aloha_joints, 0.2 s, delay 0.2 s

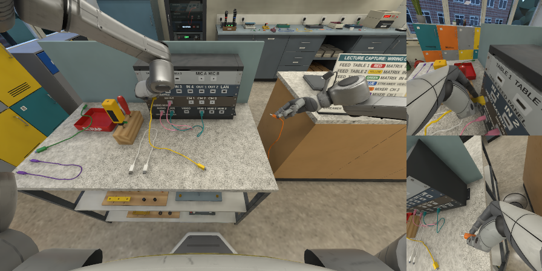R joints 78 87 -103 89 -20 47 -166, 597 -327 1027, -30 85 -43, 81 -1 -59, 2, tips 16 35 135, 19 58 136, 7 48 68, -11 47 60. L joints 119 45 -125 94 -105 75 -5, 707 239 1057, 61 0 -79, 0 -100 0, 7, tips 15 -31 134, 17 -60 135, 7 -48 68, -11 -47 60. Torso joints 713. Base. Head 0 48. Camera 135 -2 1410, 67 0 -75, 0 -100 0
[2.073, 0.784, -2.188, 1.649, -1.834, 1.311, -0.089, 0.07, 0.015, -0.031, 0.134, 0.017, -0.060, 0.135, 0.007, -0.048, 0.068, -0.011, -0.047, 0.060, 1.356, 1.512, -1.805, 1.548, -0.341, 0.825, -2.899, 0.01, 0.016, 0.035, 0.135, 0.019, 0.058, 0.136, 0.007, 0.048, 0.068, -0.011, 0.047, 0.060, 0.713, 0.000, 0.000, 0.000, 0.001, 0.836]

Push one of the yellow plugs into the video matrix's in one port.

[2.074, 0.784, -2.188, 1.650, -1.836, 1.311, -0.088, 0.00, 0.021, -0.047, 0.130, 0.020, -0.045, 0.129, 0.007, -0.049, 0.067, -0.011, -0.047, 0.060, 1.356, 1.511, -1.806, 1.548, -0.341, 0.826, -2.899, 0.00, 0.023, 0.051, 0.130, 0.021, 0.041, 0.130, 0.007, 0.048, 0.068, -0.011, 0.047, 0.060, 0.713, 0.000, 0.000, 0.000, 0.001, 0.833]
